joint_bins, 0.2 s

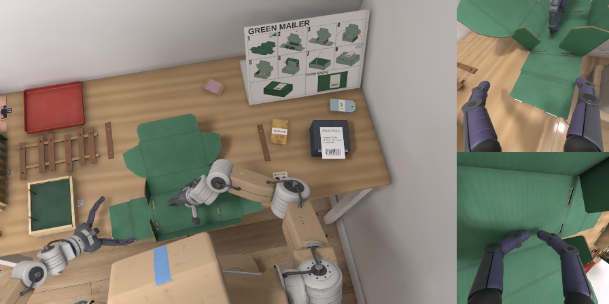R joints 53 9 -74 79 -60 -31 47, 376 22 22, 13 42 -90, -4 91 42, 11, tips 0 -13 144, 0 15 147. L joints 0 58 -35 108 -24 0 112, 350 223 48, 48 -68 -56, -88 -43 -22, 126, tips 0 81 142, 0 -82 142. Torso joints 555. Base. Camera 9 -77 1438, 34 -7 -94, -18 -98 0

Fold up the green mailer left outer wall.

128 128 128 128 128 128 128 68 128 128 128 128 128 128 98 119 131 133 166 117 115 255 128 128 127 128 128 128 128 128 128 128
